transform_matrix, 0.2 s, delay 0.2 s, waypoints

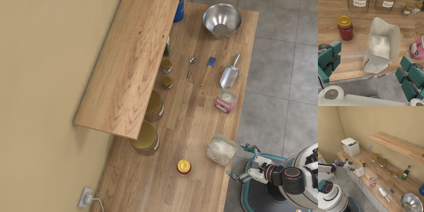R 438 74 202, 73 -23 -64, -30 -95 0, 120. Camera 582 338 1398, 19 -33 -92, -96 -26 -10
matrix: 0.614 -0.305 0.728 0.438 -0.197 -0.952 -0.233 0.074 0.764 0.000 -0.645 0.202; gripper: 0.120

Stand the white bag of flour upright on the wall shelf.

matrix: 0.609 -0.327 0.723 0.470 -0.212 -0.945 -0.249 0.032 0.765 -0.002 -0.644 0.162
